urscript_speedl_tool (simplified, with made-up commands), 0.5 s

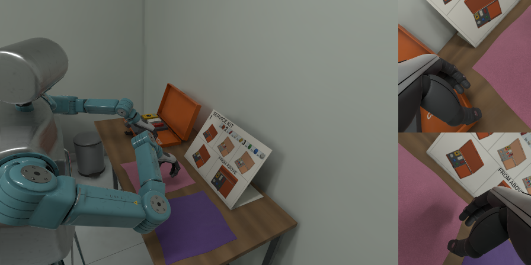R -67 653 809, 0 100 0, 86 0 50, 39, tips 15 20 124, 21 74 125, 4 74 125. L -196 650 1054, 0 100 0, -91 0 -42, 40, tips 15 -19 124, 21 -74 125, 4 -74 125. Base. Camera 730, 6 47 88, 99 -12 0

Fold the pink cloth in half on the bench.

right: speedl(in_tool([0.000, 0.000, 0.000, 0.00, 0.00, 0.00]), a=5)
right: rq_move(150)
right: set_thumb([0.000, 0.000, 0.000])
right: set_index([0.000, 0.000, 0.000])
right: set_middle([0.000, 0.000, 0.000])
left: speedl(in_tool([0.103, 0.012, 0.007, 0.01, -0.01, -0.18]), a=5)
left: rq_move(148)
left: set_thumb([0.000, 0.000, 0.000])
left: set_index([0.000, 0.000, 0.000])
left: set_middle([0.000, 0.000, 0.000])
set_base([0.000, 0.000, 0.000])
